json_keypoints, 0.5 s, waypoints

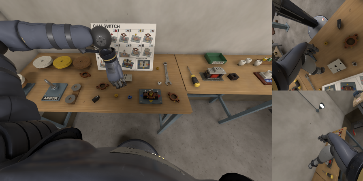R 357 -444 1327, 90 43 -4, 43 -90 0, 96, tips 15 -12 123, 21 106 124, 4 106 125, -13 107 122, -28 104 102. L 441 195 995, 54 -9 -84, 83 21 52, 66, tips 15 -6 124, 21 -87 125, 4 -87 125, -12 -87 121, -28 -89 109. Head 14 56. Camera 118 17 1394, 54 13 -83, 24 -97 0
{"right": {"points": [248.9, -495.6, 1332.3, 331.9, -391.5, 1327.4, 382.1, -496.1, 1327.6], "thumb": [14.9, -12.0, 123.1], "index": [21.1, 105.6, 124.2], "middle": [3.9, 106.3, 125.3], "ring": [-12.5, 106.7, 121.6], "little": [-28.2, 104.4, 102.2]}, "left": {"points": [376.3, 206.0, 1095.5, 476.9, 204.0, 1017.3, 405.7, 185.7, 973.2], "thumb": [15.1, -6.1, 124.1], "index": [21.4, -86.9, 125.5], "middle": [3.7, -86.8, 125.2], "ring": [-12.2, -87.3, 121.2], "little": [-27.8, -89.2, 109.2]}, "head": [0.242, 0.978]}

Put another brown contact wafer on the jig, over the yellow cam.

{"right": {"points": [249.5, -495.4, 1332.3, 332.7, -391.4, 1327.3, 382.6, -496.1, 1327.4]}, "left": {"points": [429.5, 318.5, 1070.1, 481.5, 334.8, 955.0, 404.4, 298.5, 946.8], "thumb": [15.3, -6.7, 124.0], "index": [21.3, -87.1, 125.5], "middle": [3.7, -86.8, 125.0], "ring": [-12.2, -87.5, 121.2], "little": [-27.9, -89.7, 109.4]}, "head": [0.240, 0.978]}
